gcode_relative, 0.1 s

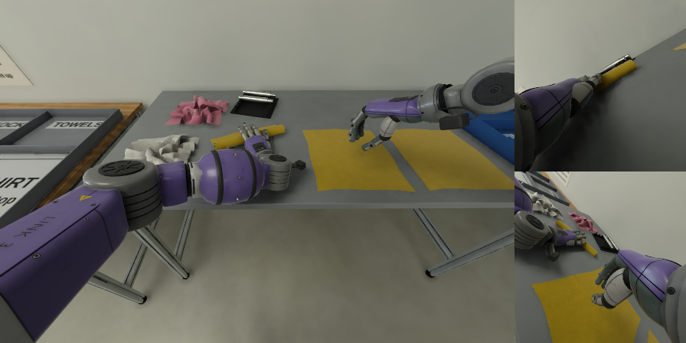R 559 -256 964, 14 10 -99, 81 57 17, 19, tips 15 30 124, 21 64 125, 4 63 125, -13 64 122. L 678 0 819, 53 12 -84, -78 -33 -54, 30, tips 56 -104 74, 27 -142 98, 4 -156 100, -17 -146 97. Base. Head 0 46. Camera 187 0 1239, 70 0 -72, 0 -100 0

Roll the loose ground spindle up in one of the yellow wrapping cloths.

T1 G91 G1 X0.0 Y0.0 Z0.0 A0.0 B0.0 C0.0 S18.5
T2 G91 G1 X-0.1 Y-0.1 Z1.5 A0.0 B0.0 C0.0 S28.8
